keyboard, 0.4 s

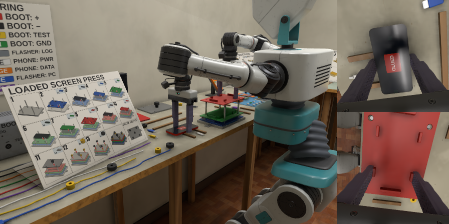R 282 267 1185, 0 100 0, -70 0 72, 79. L 56 369 1017, 0 100 0, -67 1 74, 68. Base. Camera 390, 0 28 96, 100 1 0

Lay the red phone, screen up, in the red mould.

R> f4 x14 L> x8
